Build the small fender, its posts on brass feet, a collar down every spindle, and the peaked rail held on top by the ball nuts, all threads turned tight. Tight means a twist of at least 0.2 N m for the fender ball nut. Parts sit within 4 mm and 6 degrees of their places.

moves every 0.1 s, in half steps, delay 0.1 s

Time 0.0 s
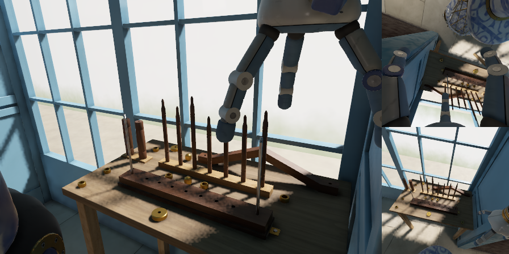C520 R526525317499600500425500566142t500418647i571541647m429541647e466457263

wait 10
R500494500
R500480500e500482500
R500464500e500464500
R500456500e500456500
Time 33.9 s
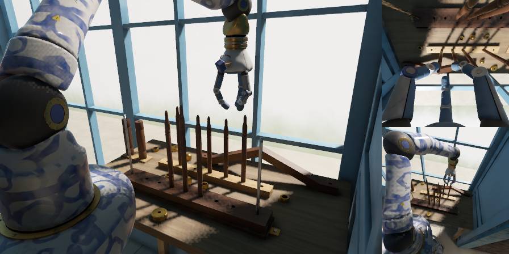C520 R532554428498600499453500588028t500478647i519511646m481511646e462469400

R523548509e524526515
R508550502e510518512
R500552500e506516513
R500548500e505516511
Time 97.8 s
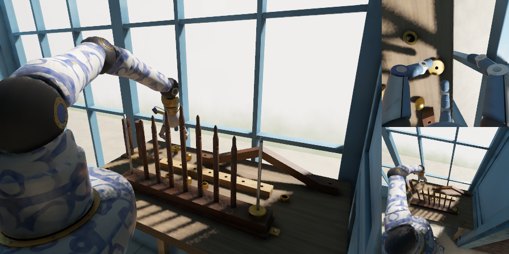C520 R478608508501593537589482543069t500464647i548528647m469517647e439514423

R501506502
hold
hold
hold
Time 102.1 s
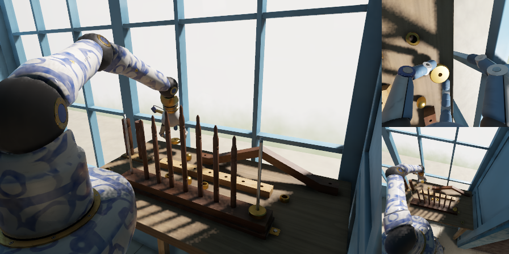C520 R477603505501593538589482542063t500471648i548528647m472518648e435507422

R475416442500508500500e445410466
R475402435500510500500
R477396431497512499500
R478396429497512499500
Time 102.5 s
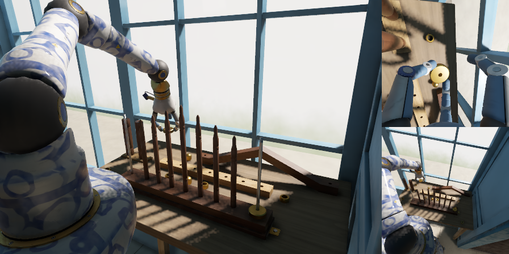C520 R472584492504592538591481536063t500471648i548528647m472518648e424486412

R474400424497512499500
R467408416498514501500e450422423
R459420410498514501500
R449432407497512499500
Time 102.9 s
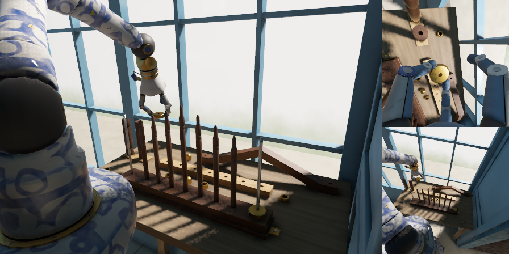C520 R465564474507592538594482527063t500471648i548528647m472518648e414468395

R444442403497512499500
R441452402497512499500e457450392
R440460408498508501500e460462395
R448470424498506501500e470472410
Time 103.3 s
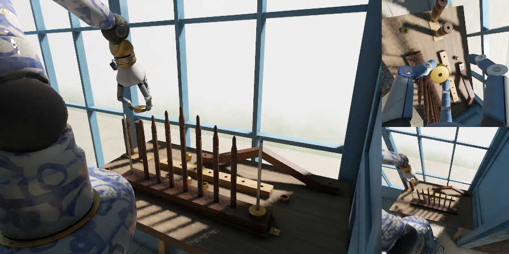C520 R452553453510592537596481521063t500471648i548528647m472518648e406456371

R460480442
R474490464
R486496478
R495500492
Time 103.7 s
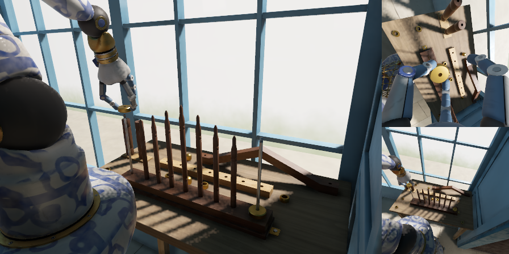C520 R446551444510593536596482519063t500471648i548528647m472518648e404453360

R499502498
R500502500
hold
hold
hold
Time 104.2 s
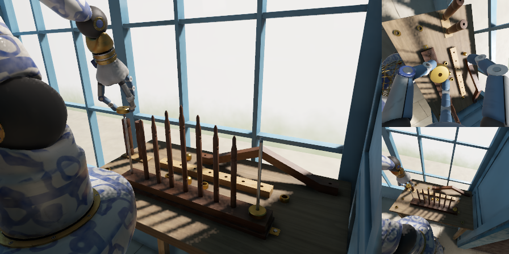C520 R446552444511593536596482519063t500471648i548528647m472518648e403453360

hold
R500500500499500498500
R501504502
R501508502
R500508500
R499508498
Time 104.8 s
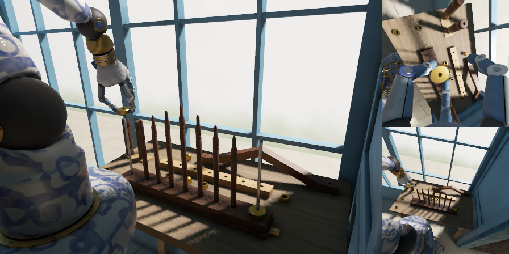C520 R446553444511593535596481519063t500471648i548528647m472518648e403454361

R500510500
R500510500
R500510500
R500510500
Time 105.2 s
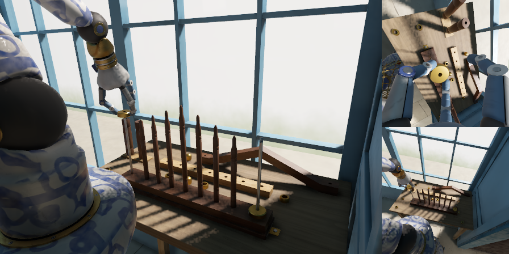C520 R446555444511593535596481519063t500471648i548528647m472518648e403454363

R500510500
R500506500
hold
hold
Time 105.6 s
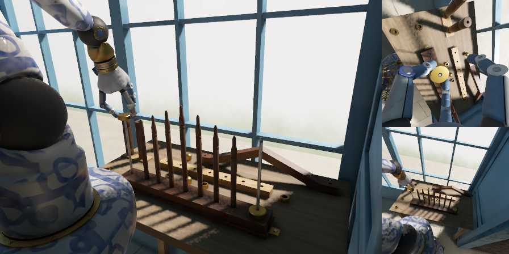C520 R446557444511593535596481519063t500471648i548528647m472518648e404454364

R501504502492500503500
R502510503482500505500
R502510506470500510500
R503510508463500512500
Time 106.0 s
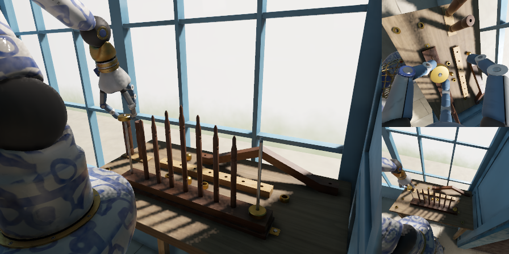C520 R446559444509596527597485521063t500471648i548528647m472518648e402458371

R504510509457500514500
R504512509452500514500
R503514508450500515500
R504516507451500517500e529566593
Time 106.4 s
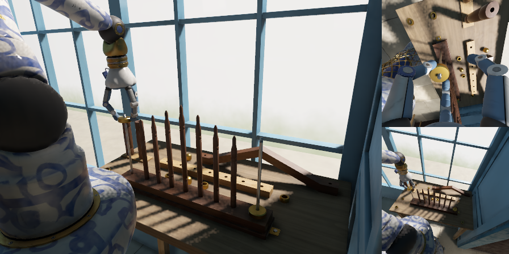C520 R446562445499600494597502523063t500471648i548528647m471518648e404469390

R503516505453500516500e535570587
R503518505453500516500e542572580
R503522505459500514500e543572570
R502530503465500513500e540568558
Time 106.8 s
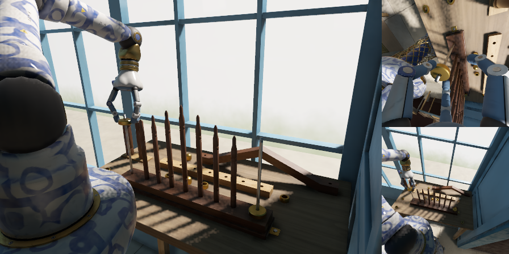C520 R446565446488591460596521519063t500471648i548528647m472518648e412484408

R501548502478500507500
R501568502491500504500
R500588500
R500600500
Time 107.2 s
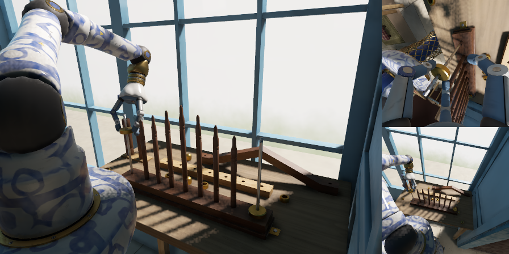C520 R446577445484583447595528515063t500470648i548528647m472517648e416496415

R500606500e500560522
R501602502e500562519
R501584502e503552515
R500564500
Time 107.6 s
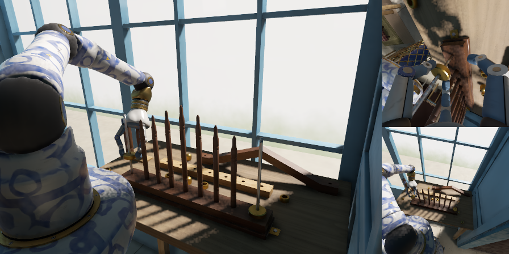C520 R446599445484583447595528515063t500470648i548528647m472517648e417509420

R500544500
R500526500
R501512502
hold
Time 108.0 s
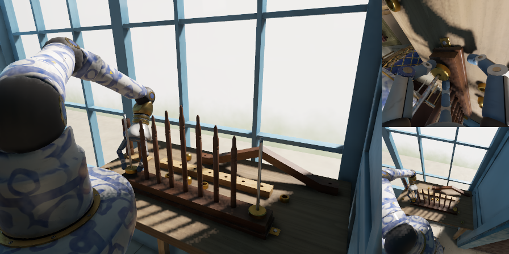C520 R446608445484583447595528515063t500471648i548528647m472518648e418513421

hold
hold
R500498500t500485499m501500500
Rt500483498m501500500
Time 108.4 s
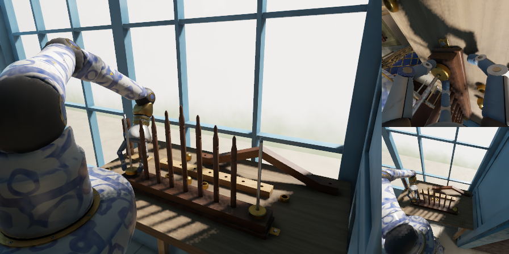C520 R446608445484584448595528515064t500470648i548528647m471517648e418513421

Rt500483498m499500500
Rt500497500
Rt500507500m498500499
Rt500510500
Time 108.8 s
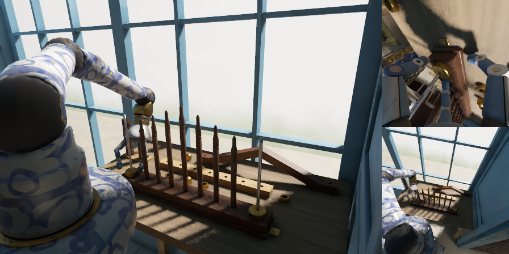C520 R446608445484584448595528515074t500454647i548528647m471517648e418513421

Rt500507500m498501499
Rt500504500
hold
hold
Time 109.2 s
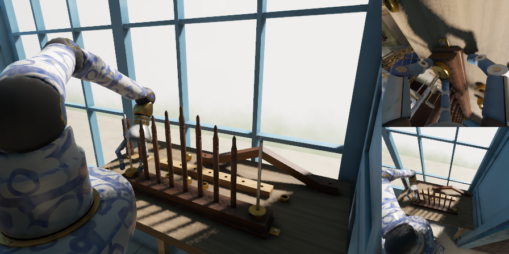C520 R446608445484584448595528515069t500464647i548528647m469518647e418513421

R504484509
R506468517
R506454525503502498500
R505442526507502496500
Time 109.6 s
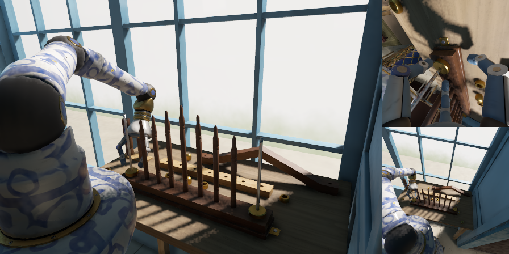C520 R447602449484584449595527515069t500464647i548528647m469518647e419510420

R502422529513506491500
R498404534521510489500e474432471
R493396540529512486500e467426464
R488398548531514485500e468432461
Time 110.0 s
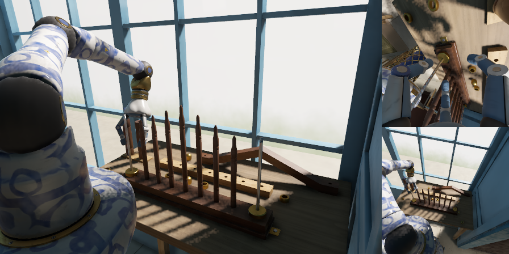C520 R447583457488592463598518512069t500464647i548528647m469518647e415496415

R484412556531516485500
R478432562527514487500
R470460572526512488500
R464484580527512490500
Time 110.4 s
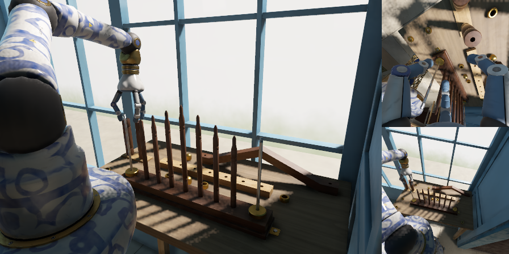C520 R442569471495599484600506504069t500464647i548528647m469518647e410489410

R461506587525512491500
R458522586522510493500
R464526573514506496500
R473522553
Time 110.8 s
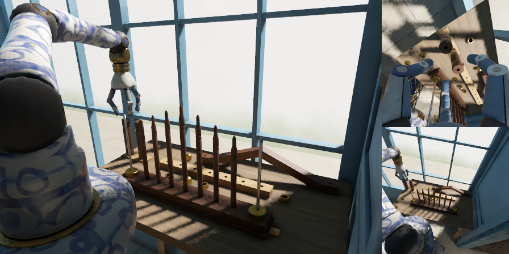C520 R434571489500600499600500497069t500464647i548528647m469518647e410496413

R485518531
R493514514501500502500
R496510505
R498508501
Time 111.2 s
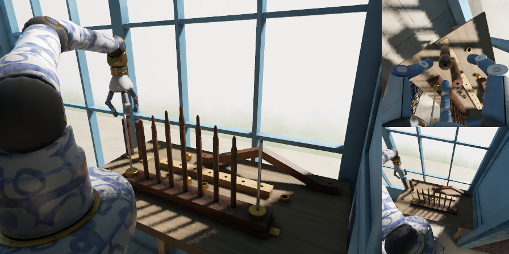C520 R432574494499600499600501497069t500464647i548528647m469518647e412501416

hold
hold
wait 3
Rt500496500i496497500m497502500
Ri491494500
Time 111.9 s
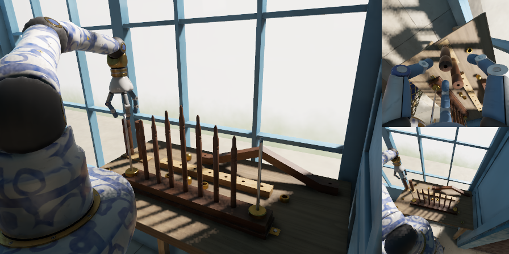C520 R432575494499600499600501497070t500463647i547528647m469518647e412501416

Ri490494500
Ri490494500
Rt500504499i498499500m504497499
Rt500500499i496498500m499500500
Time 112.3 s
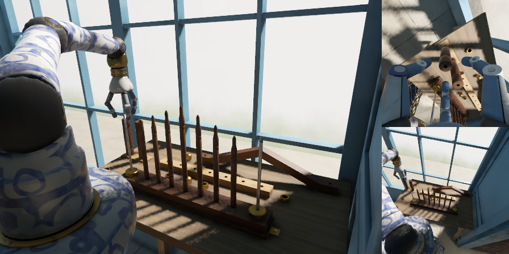C520 R432575494499600499600501497063t500462646i537522647m468519647e412501416

Rt500499500m499500500
hold
hold
R500508500t500506500i495497500m506497500
R500518500t500511500i491495500m511494500e494514502
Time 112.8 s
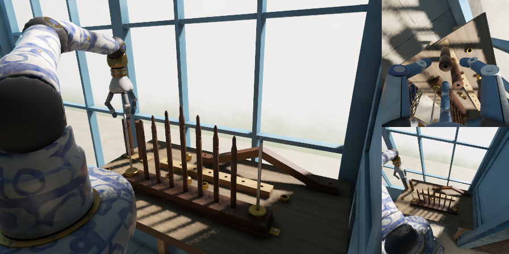C520 R432575494499600500600501497063t500460647i535520647m467519647e412501416

R500530500t500512500i489494500m511494500
R500536500t500512500i489493500m511493500
R502536499t500512500i489493500m510494500
R502534499t500505500i493496500m505497500
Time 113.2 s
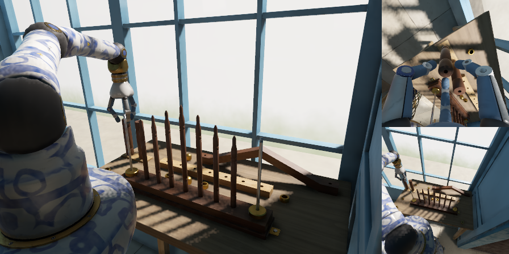C520 R432582494499600499600501497034t500475647i523513647m479512647e411505417

R500526500t500505500i494497500m505497500
R500520500t500505497i493496496m508496496
Rt500514493i483490490m518490490
Rt500521489i475485483m526485483
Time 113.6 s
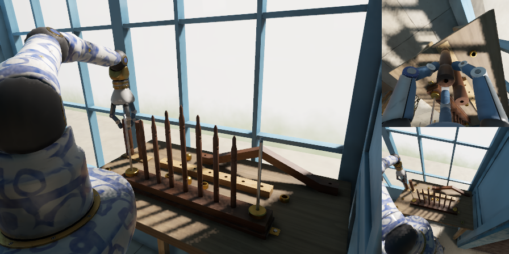C520 R432587494499600499600501497026t500479647i519511647m483510647e411507417

Rt500522489i473484483m526485482
R500502500
hold
R500498500m525485483
R500478500
R500452500
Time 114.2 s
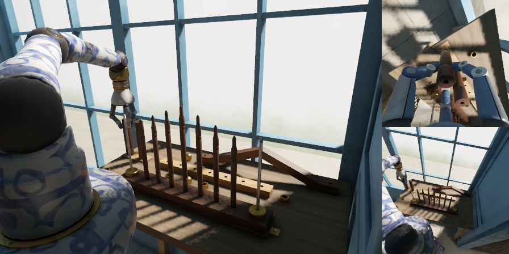C520 R432587494499600499600501497025t500480646i519511646m484510646e411506417

R501426497
R500412493
R497398481e492448477
R496388464e481438467
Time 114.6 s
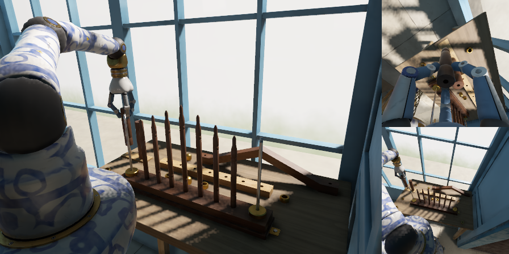C520 R431570493499600500600501497025t500480646i519511646m484510646e411496413

R501386450e479430456
R505392437
R511398429
R519404419
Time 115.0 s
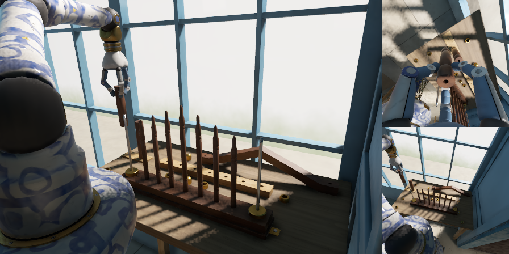C520 R432546482499600500600501497025t500480646i519511646m484510646e406480402

R527418409
R532430403e491432423
R536446398i474483483m525484483e494438421
R536460398e500444419
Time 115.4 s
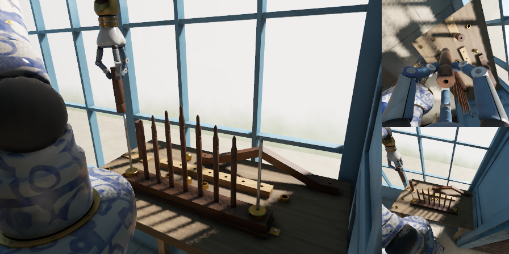C520 R438529462499600501600501497025t500480646i519511646m484510646e405464385

R532474410
R527484430
R519492452
R513496468
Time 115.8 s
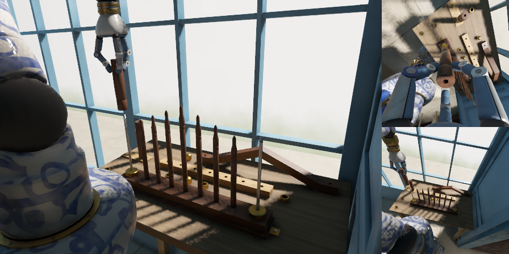C520 R444524445499600501600501497025t500480646i519511646m484509646e407456372

R507498481
R503498491
R502498496
hold
